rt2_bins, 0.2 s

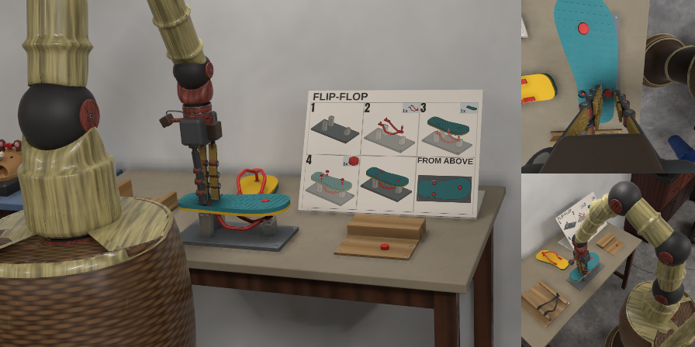R 502 -147 113, -1 0 -100, -95 30 1, 25. Camera -1309 -463 723, 95 10 -30, 8 -99 -8

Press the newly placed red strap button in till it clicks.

0 128 128 128 128 128 128 255
